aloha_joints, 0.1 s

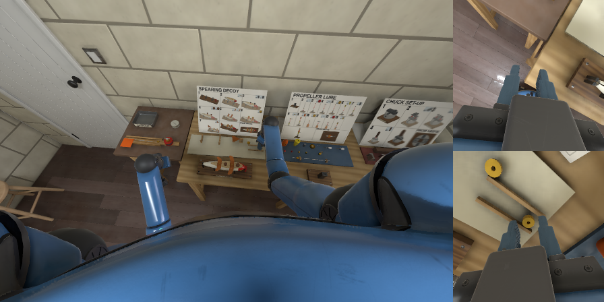R joints 10 20 72 0 -92 -45, 549 -302 43, 0 0 -100, 57 -82 0, 31. L joints 6 -9 124 0 -91 0, 456 254 157, 42 4 -91, 10 -99 0, 28. Torso joints 775. Camera 95 -10 863, 48 -7 -87, -15 -99 0
[0.102, -0.151, 2.173, 0.001, -1.588, 0.003, 0.30, 0.181, 0.347, 1.264, 0.001, -1.611, -0.788, 0.33, 0.775]

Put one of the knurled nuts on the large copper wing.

[0.102, -0.151, 2.173, 0.001, -1.588, 0.003, 0.30, 0.182, 0.347, 1.239, 0.001, -1.586, -0.788, 0.33, 0.775]
